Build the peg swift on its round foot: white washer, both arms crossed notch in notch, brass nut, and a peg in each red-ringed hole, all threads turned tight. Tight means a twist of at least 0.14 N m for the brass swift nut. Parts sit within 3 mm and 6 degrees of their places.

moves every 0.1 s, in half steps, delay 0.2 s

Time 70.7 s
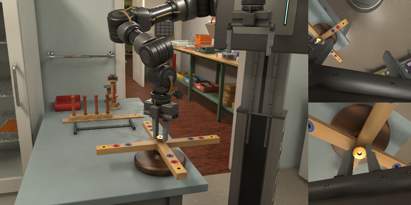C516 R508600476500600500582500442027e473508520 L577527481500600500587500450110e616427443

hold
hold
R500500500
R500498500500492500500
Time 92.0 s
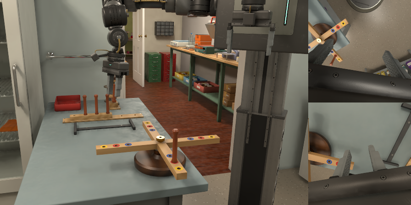C516 R460574526493599493436501577039e459483587 L577527481500600500587500450110e616427443

R424512616504522498500
R426512615504524498500
R425512614504524496500
R423512614504524496500
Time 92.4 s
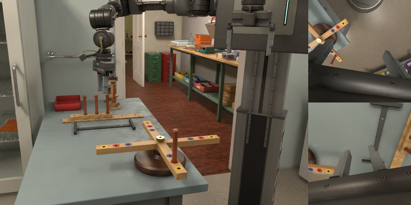C516 R445576549494600496448501586039e465485605 L577527481500600500587500450110e616427443

R421512615503524496500
R424514616503524496500
R427514613502526495500
R432518606504528494500
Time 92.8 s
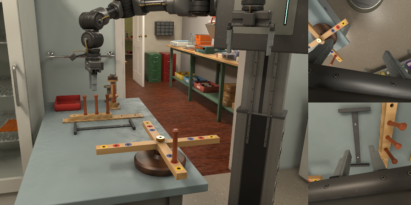C516 R431579570498600498462501593039e469486614 L577527481500600500587500450110e616427443

R442524585503520496500
R456532564
R475532535
R489528514
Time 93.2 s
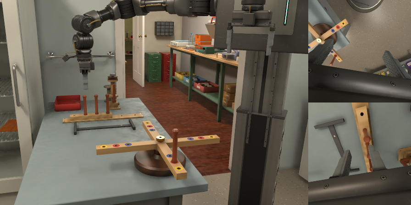C516 R420583588501600499475501597039e468486612 L577527481500600500587500450110e616427443

R499516503501500502500
hold
hold
R499500498
